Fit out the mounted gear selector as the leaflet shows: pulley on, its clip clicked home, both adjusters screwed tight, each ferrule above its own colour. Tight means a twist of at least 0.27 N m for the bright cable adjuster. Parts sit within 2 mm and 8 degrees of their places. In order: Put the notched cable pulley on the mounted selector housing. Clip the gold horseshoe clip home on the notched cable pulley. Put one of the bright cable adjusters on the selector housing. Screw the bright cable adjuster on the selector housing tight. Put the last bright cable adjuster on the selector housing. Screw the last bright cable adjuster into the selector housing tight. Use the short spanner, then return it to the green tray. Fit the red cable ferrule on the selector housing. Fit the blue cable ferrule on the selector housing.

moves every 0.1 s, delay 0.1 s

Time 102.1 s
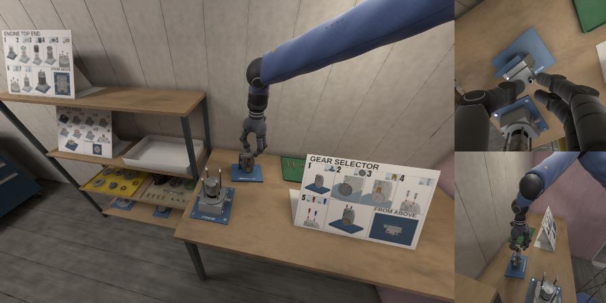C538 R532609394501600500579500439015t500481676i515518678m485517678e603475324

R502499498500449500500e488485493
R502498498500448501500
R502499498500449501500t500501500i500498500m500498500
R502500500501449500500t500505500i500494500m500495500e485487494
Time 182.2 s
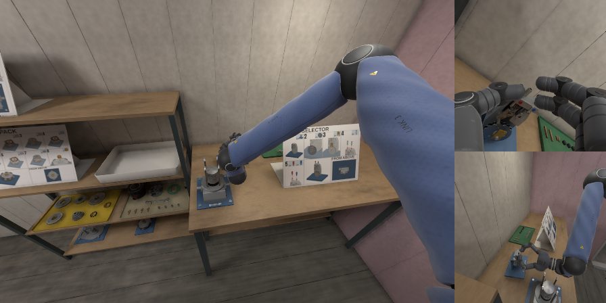C538 R507611420491502600577436508014t500481659i515517660m485518660e584517350

R509485485487500506500e485427476
R512483484484501507500e502427469
R513482483483502508500e517437466
R512484484483502507500e523451468
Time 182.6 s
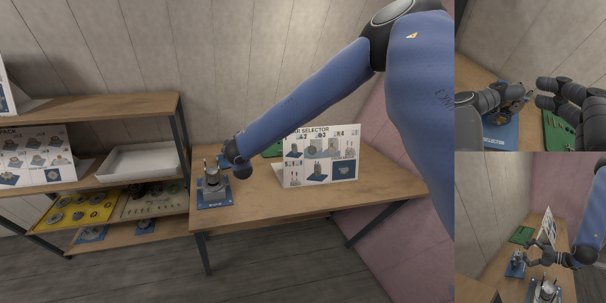C538 R512607415491518598582445517014t500481659i515517660m485518660e587496342

R508486488486501505500
R503491493492500503500
R499496497497500501500
hold
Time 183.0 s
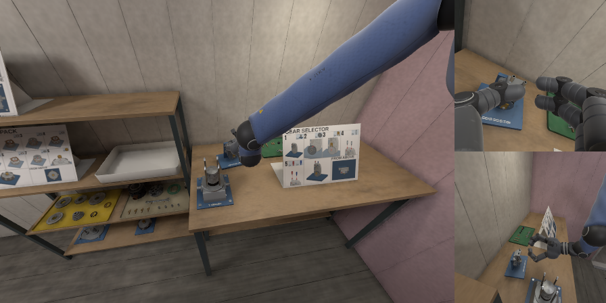C538 R516602410491534594586456524014t500481659i515517660m485518660e594481332

hold
R499499499
hold
R500499498
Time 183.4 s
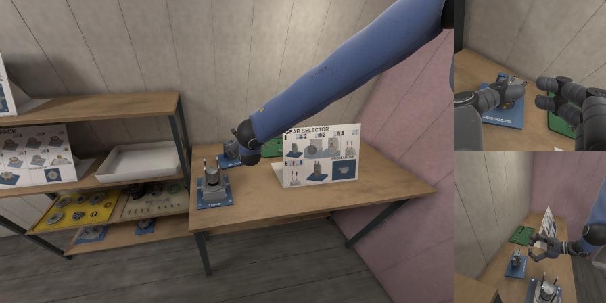C538 R516602410491535593586456525014t500481659i515517660m485518660e594480331

hold
hold
hold
Rt500496503i500504504m500503504
Rt500480515i500521515m500520515
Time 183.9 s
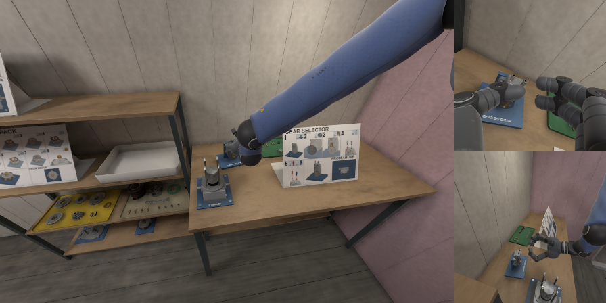C538 R516602410491535593586456525014t500481659i515517660m485518660e595480331

Rt500454521i500548521m500547521
Rt500441515i500564514m500563514
Rt500450505i500549505
Rt500468497i500526498m500526498
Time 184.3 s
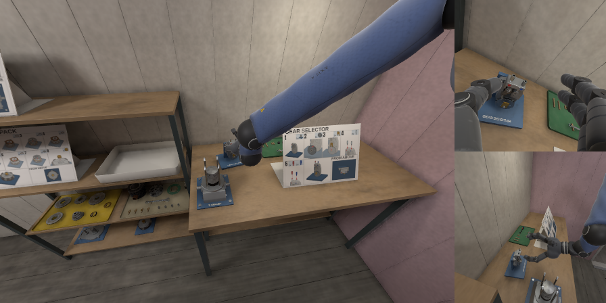C538 R516602410491535593586456525116t500431680i515570681m485570682e595480331

Rt500484496i500513497m500513497
hold
Rt500498499i500503499m500503499
R497498501494500500500t500509500i500490500m500491500
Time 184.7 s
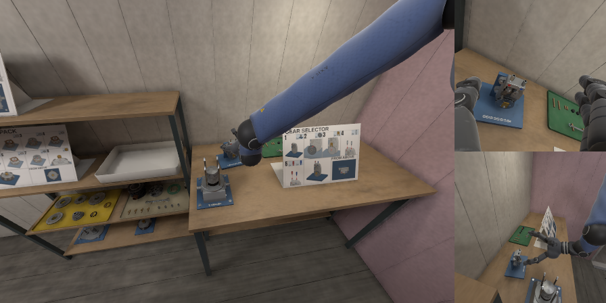C538 R516602410491535593586456525152t500409677i515590678m485589678e595480331

R495497504486501500500t500513500i500488500m500488500
R493494507478501500500t500513500i500489500m500489500e526495488
R491494508472501500500t500509499i500490499m500490499e538512494
R493494510470502500500t500507500i500489500m500490500e531513497
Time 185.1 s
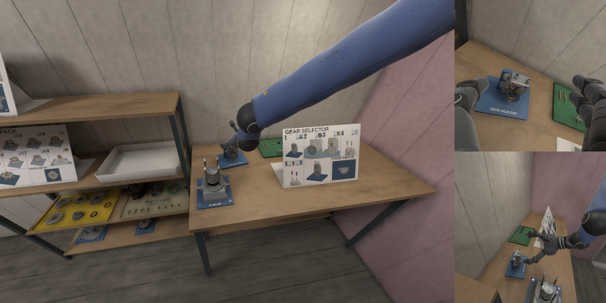C538 R515601412493555583587462532132t500422677i515577679m485577679e599478328

R493495511469503500500t500505500i500489500m500489500
R491494511469503500500t500506500i500489500m500489500
R490495510468503499500t500507500i500489500m500489500
R491497511468503499500t500508500i500489500m500489500
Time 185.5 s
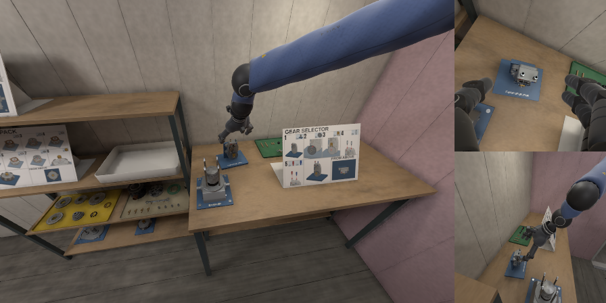C538 R512600416495585552588479542112t500429677i515563678m485564678e604480328

R491499512466503498500t500508500i500489500m500489500
R491501511469503498500t500509500i500489500m500489500
R492505509476503498500t500509500i500488500m500488500
R495506505485502498500t500509500i500488500m500488500
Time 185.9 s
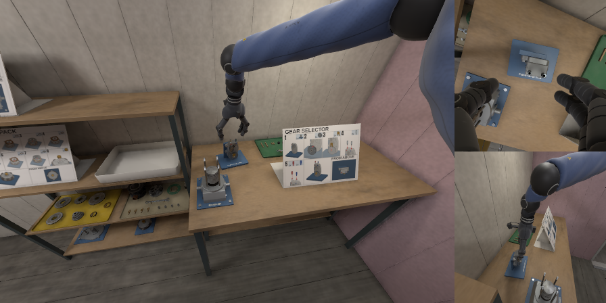C538 R509601419498600510590497543089t500439677i515550678m485551678e588485335

R497503501493501499500t500509500i500488500m500488500
R499499499t500509500i500488500m500488500
Rt500511500i500488500m500488500
Rt500512500i500487500m500487500
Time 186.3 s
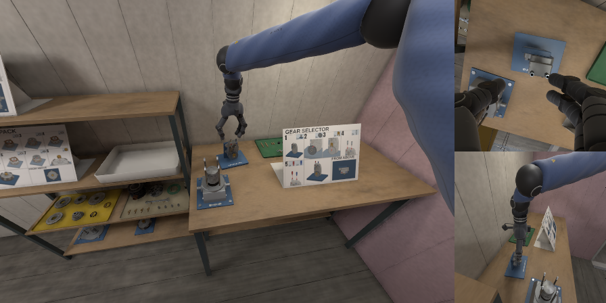C538 R508602420499600500591501542064t500450677i515537678m485537678e579488339

Rt500512500i500487500m500487500
Rt500512500i500487500m500487500
R498500500t500512500i500494500m500494500
Rt500513500i500494500m500494500
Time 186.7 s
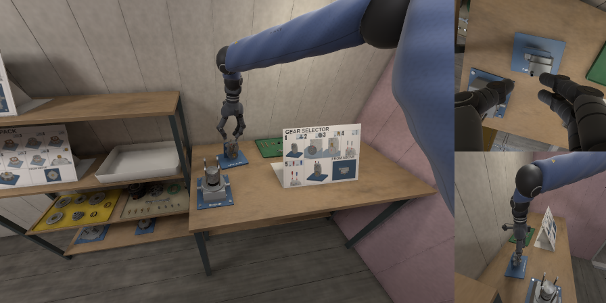C538 R508602420500600500591501542035t500464677i515522679m485522679e579488339

R499499500t500513500
Rt500502499i500498499m500498499
Rt500503499i500495499m500495499
Rt500505500i500499500m500499500
